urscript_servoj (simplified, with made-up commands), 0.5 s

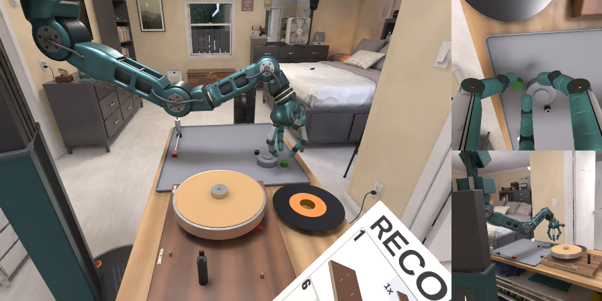R joints 33 56 60 -16 -79 -157, 580 -361 82, -1 0 -100, -53 85 0, 35, tips 0 -25 152, 22 13 152, -22 13 152. Torso joints 670. Base. Camera 115 -830 423, 43 77 -47, 87 -49 -1
servoj([0.5748, 0.9725, 1.0475, -0.2860, -1.3819, -2.7443])
rq_move(195)
set_thumb([0.000, -0.025, 0.152])
set_index([0.022, 0.013, 0.152])
set_middle([-0.022, 0.013, 0.152])
set_torso([0.670])
set_base([0.000, 0.000, 0.0000])

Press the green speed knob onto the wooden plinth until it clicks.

servoj([0.5231, 1.0077, 0.8790, -0.2275, -1.2225, -2.7998])
set_index([0.023, 0.013, 0.152])
set_middle([-0.023, 0.013, 0.152])
set_base([0.000, 0.000, -0.0003])
